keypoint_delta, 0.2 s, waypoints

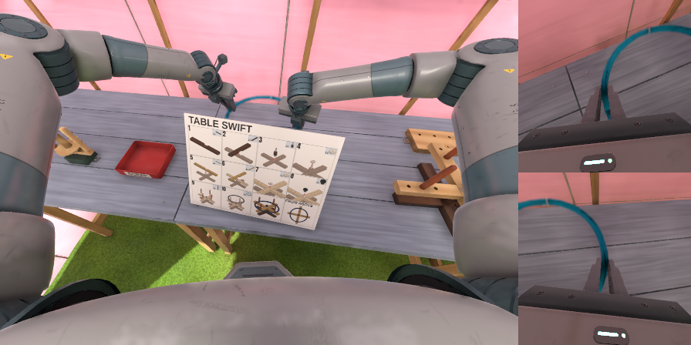R 158 497 565, 18 87 46, 93 1 -38, 16. L -124 498 682, 19 87 46, 92 0 -39, 17. Base. Camera 577, 0 83 56, 100 0 0

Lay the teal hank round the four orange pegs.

R501432499506500499498499502 L499432500495499503503499499 B500500501
